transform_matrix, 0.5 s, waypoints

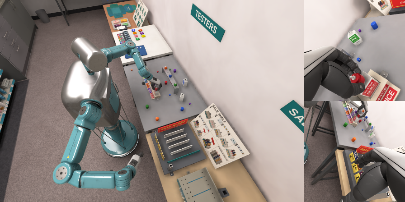R 280 -484 188, 0 0 -100, 50 86 0, 96, tips 15 -12 123, 21 106 124, 4 106 125. L 476 162 102, -1 -2 -100, -99 11 0, 20, tips 15 -28 124, 24 -62 125, 6 -63 125. Base. Camera 380 -660 1114, 3 56 -83, 100 -9 -2
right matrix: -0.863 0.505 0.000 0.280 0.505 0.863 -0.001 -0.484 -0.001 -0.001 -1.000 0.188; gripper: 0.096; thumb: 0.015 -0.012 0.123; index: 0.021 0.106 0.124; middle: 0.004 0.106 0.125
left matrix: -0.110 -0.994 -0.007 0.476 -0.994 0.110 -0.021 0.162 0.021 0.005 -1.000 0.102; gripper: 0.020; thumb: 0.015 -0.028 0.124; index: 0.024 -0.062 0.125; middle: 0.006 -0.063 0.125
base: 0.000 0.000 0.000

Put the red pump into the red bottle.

right matrix: -0.862 0.506 0.000 0.280 0.506 0.862 0.000 -0.484 0.000 0.000 -1.000 0.188
left matrix: -0.801 -0.598 -0.021 0.473 -0.598 0.801 -0.014 0.162 0.026 0.001 -1.000 0.101; gripper: 0.004; thumb: 0.016 -0.043 0.120; index: 0.023 -0.056 0.123; middle: 0.006 -0.056 0.122
